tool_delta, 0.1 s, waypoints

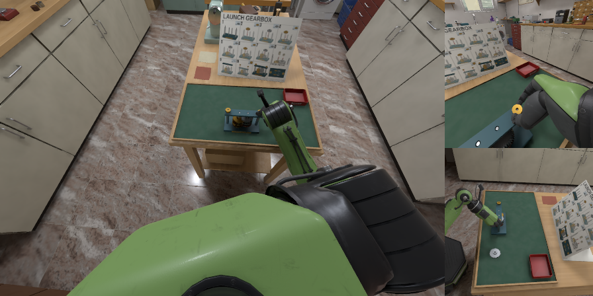R 170 513 438, -38 82 43, 84 10 54, 8, tips 15 31 123, 15 65 125, 7 44 68, -10 41 61. Base. Camera 639, 0 89 45, 100 0 0

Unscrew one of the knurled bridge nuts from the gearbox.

R501500501501483485492t501509498i502486496m500500500r500501499 B500500500
